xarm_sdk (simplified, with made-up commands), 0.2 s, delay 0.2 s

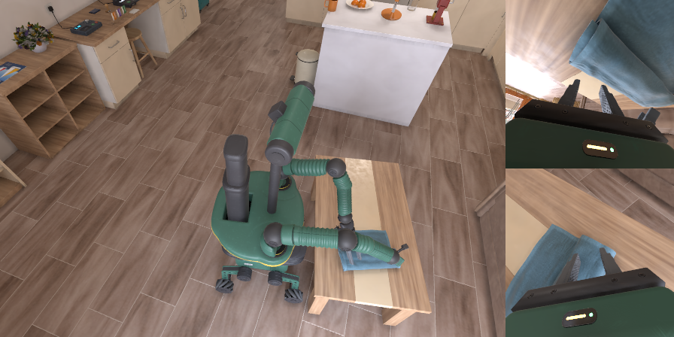R 719 -63 521, 37 44 -82, 77 -64 0, 45. L 515 -116 520, 36 -53 -77, 81 59 -3, 46. Base. Camera 49 -871 2103, -9 64 -76, 99 14 0
right.set_servo_cartesian([719.3, -63.4, 521.1, -179.9, -35.0, 50.2])
right.set_gripper_position(352)
left.set_servo_cartesian([514.8, -115.9, 520.2, -178.1, 39.6, 127.5])
left.set_gripper_position(352)
base.move(0.0, 0.0, 0.0)

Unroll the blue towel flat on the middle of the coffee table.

right.set_servo_cartesian([718.9, -62.6, 556.9, -179.9, -35.0, 50.2])
left.set_servo_cartesian([514.6, -113.1, 559.0, -178.2, 39.7, 127.5])
